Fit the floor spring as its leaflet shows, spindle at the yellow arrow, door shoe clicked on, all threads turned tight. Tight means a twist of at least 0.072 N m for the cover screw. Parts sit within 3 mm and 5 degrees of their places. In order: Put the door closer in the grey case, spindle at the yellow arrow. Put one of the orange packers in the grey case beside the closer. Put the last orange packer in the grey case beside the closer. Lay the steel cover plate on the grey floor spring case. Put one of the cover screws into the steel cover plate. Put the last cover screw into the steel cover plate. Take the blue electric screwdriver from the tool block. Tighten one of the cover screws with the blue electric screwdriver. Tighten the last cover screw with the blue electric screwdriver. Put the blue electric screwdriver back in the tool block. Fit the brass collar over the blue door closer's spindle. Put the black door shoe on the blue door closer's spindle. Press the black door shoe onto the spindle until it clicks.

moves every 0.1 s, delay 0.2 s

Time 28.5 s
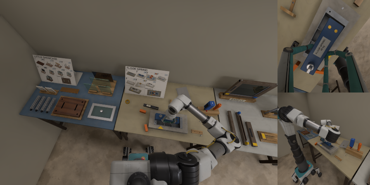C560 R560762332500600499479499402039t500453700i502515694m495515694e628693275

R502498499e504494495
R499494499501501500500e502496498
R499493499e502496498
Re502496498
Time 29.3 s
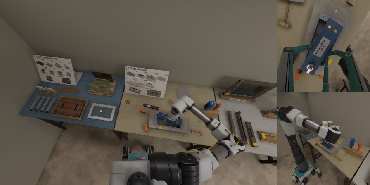C560 R564764332500600500471500404039t500453700i502515694m495515694e629692273

hold
hold
R498492499
hold
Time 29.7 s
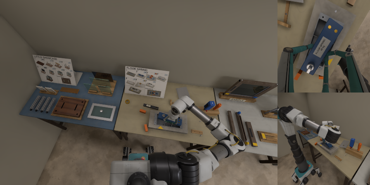C560 R564764332500600500471500404039t500453700i502515694m495515694e629692273

hold
R497492499501499499500
R497492498501497497500
R496492498501496496500
R497492498502495495500
R497492498502494495500
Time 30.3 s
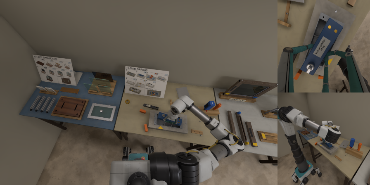C560 R563764332502600499472500404039t500453700i502515694m495515694e629692274

R497492497501494494500
R496492497501494494500
R496493497501494495500
R496493498501494496500
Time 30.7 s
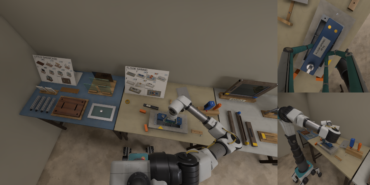C560 R563764332507600500479502402039t500453700i502515694m495515694e627694276

R497492498501496496500
hold
R498493498501499498500
hold
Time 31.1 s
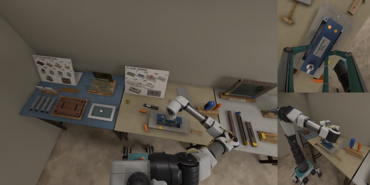C560 R563763332512599500485502401039t500453700i502515694m495515694e625695279

hold
hold
hold
R498503498
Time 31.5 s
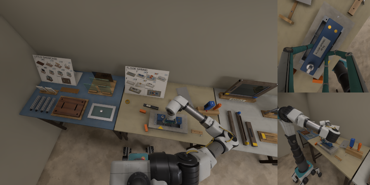C560 R563764332512599500485502401039t500453700i502515694m495515694e625695279

R499512498502500499500
R499515498
R499509499
R498503500
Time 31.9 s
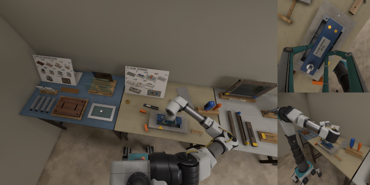C560 R563767331513599501485503401039t500453700i502515694m495515694e625696278

R498501499501500499500
R498502498
R499502498
hold
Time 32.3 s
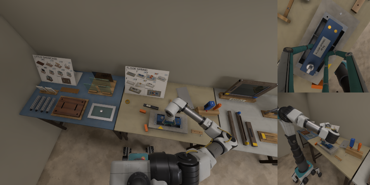C560 R563771332513599501485503401039t500453700i502515694m495515694e625698278

R498496499
hold
hold
hold
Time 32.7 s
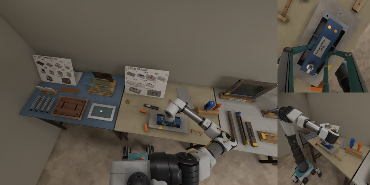C560 R563773331514599501485503401039t500453700i502515694m495515694e624699278

R498495499
R498498499
R498501499
R498502499
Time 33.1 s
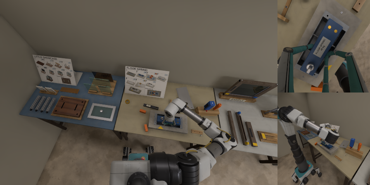C560 R563774332513599501485503401039t500453700i502515693m495515694e624699278

R498503499
R498503499
R498504498
R498503498
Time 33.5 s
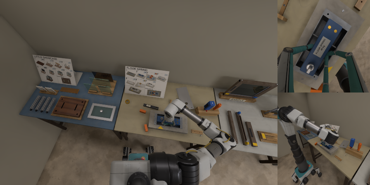C560 R563777332514599501485503401039t500453700i502515694m495515694e624700277

R498505498
R498506499
R498503499i472470479
hold
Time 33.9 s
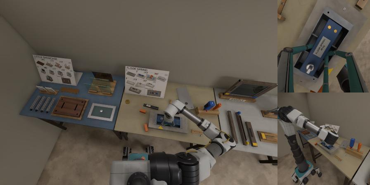C560 R563780332513599501485503401039t500453700i502515693m495515694e623701277

hold
R499493499
hold
hold
